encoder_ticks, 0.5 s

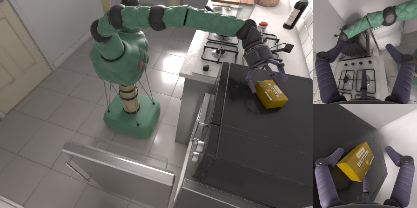R joints -3 52 20 25 93 -59 -7, 850 -379 1166, 54 -74 -39, 23 -32 92, 102. L joints -3 -8 15 90 46 71 92, 469 71 1374, 21 -89 -41, -97 -23 0, 102. Torso joints 218. Camera 612 -913 1613, -22 58 -79, 94 34 -1
2019,2638,2278,2331,3109,1376,1965,102,2016,1959,2218,3070,2577,2856,3098,102,218

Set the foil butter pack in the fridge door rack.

2020,2640,2276,2330,3109,1377,1963,60,2016,1959,2218,3070,2577,2856,3098,102,218
